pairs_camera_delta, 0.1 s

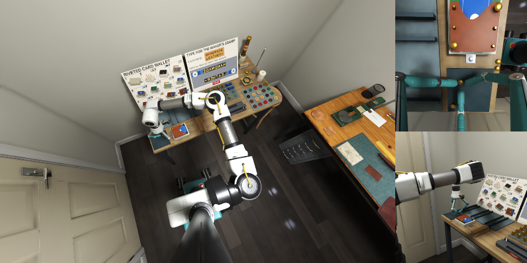R -253 32 1021, 0 36 93, -10 93 -36, 18, tips 0 -16 167, 14 8 167, -14 8 167. Camera 968, 0 -36 -93

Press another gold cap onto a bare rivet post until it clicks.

position x=+0 y=+0 z=+1 rotation rx=+0.0 ry=-0.1 rz=+0.0 grip=+1 thumb thumb_x=+0 thumb_y=+0 thumb_z=+0 index index_x=+0 index_y=+0 index_z=+0 middle middle_x=+0 middle_y=+0 middle_z=-1
